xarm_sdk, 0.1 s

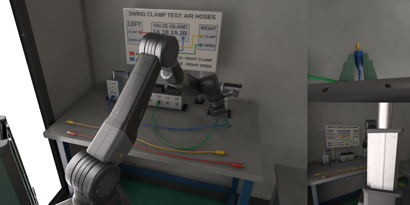R 725 117 898, 34 -26 -90, -61 -79 0, 14. Base. Camera -45 -547 1562, 43 76 -49, 86 -50 -2
arm.set_servo_cartesian([724.9, 117.3, 897.9, -179.7, -25.2, -37.5])
arm.set_gripper_position(112)
base.move(0.0, 0.0, 0.0)

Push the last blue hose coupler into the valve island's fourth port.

arm.set_servo_cartesian([706.1, 137.0, 919.2, -180.0, -24.9, -28.9])
arm.set_gripper_position(3)
base.move(0.2, 0.1, 0.0)
